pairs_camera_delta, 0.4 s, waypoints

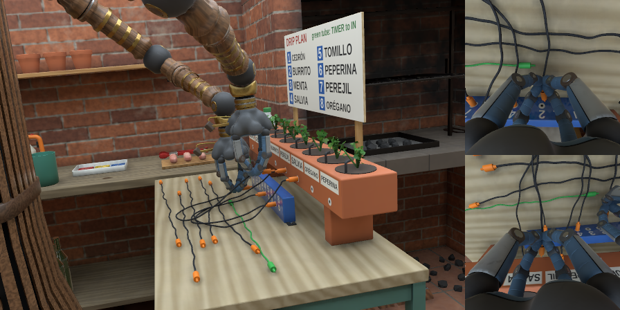R 62 43 1201, 14 97 20, 65 -24 72, 2, tips 0 -10 177, 10 0 176, 1 11 177, -11 -2 177. L 11 110 1407, 14 97 21, -83 0 56, 3, tips 0 12 177, 10 1 176, 1 -12 176, -10 2 176. Base. Camera 434, -9 -98 -20

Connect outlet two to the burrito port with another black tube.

R: position x=+0 y=+0 z=-1 grip=-2 thumb thumb_x=+0 thumb_y=+10 thumb_z=-6 index index_x=-14 index_y=+0 index_z=-9 middle middle_x=-1 middle_y=-16 middle_z=-10 ring ring_x=+16 ring_y=+2 ring_z=-10 | L: position x=+2 y=+0 z=+1 rotation rx=+0.1 ry=+1.0 rz=+0.2 grip=-3 thumb thumb_x=+0 thumb_y=-10 thumb_z=-6 index index_x=-14 index_y=+0 index_z=-9 middle middle_x=-1 middle_y=+14 middle_z=-9 ring ring_x=+14 ring_y=-2 ring_z=-9 | base forward=+0 left=+0 turn_left=+0.0
